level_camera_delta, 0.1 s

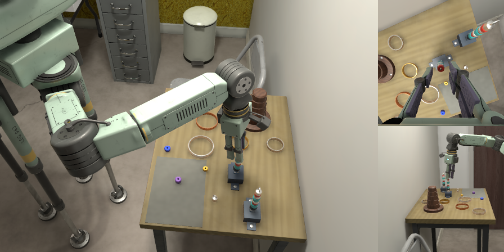R 143 737 536, 15 99 -8, -46 0 -89, 36. Base. Camera 875, 1 77 64, 100 -1 0

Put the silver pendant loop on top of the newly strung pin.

R478486499501492501500
